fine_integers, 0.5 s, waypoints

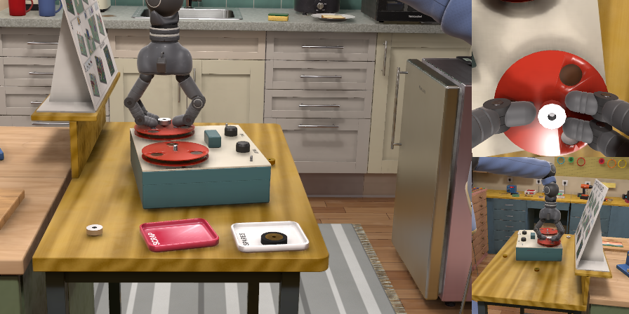R 789 -80 99, 0 0 -100, 99 13 0, 27, tips 0 -26 158, 15 24 160, -15 24 160. Base. Camera 355 1443 512, 18 -94 -29, -98 -19 2
78943,-8006,9913,20654,23632,-52,2724,0,-2584,15834,1517,2382,15980,-1517,2398,15980,0,0,0

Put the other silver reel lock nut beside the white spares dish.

78935,-8068,10008,20165,24111,-49,1645,0,-2378,15855,1517,1567,15984,-1517,1583,15983,-1,9,-5
